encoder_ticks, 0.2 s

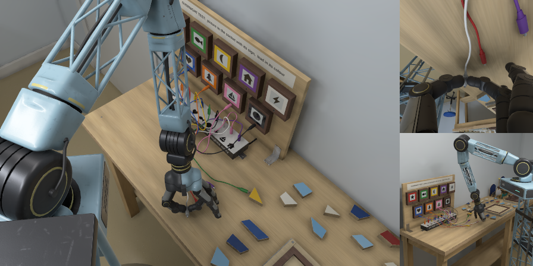R joints 30 67 -17 131 -11 -3 64, 226 -299 39, -34 -5 -94, 0 -100 6, 4, tips 0 -16 159, 30 94 176, 0 11 162, -30 94 176. Torso joints 821. Base. Camera -302 -284 1156, 60 -6 -80, -10 -99 0
2384,2813,1859,3539,1921,2010,2771,4,0,-16,159,30,94,176,0,11,162,-30,94,176,821,0,0,2048

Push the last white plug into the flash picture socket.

2388,2846,1867,3519,1932,2001,2776,0,0,4,144,30,94,176,0,-20,138,-30,94,177,821,0,0,2048
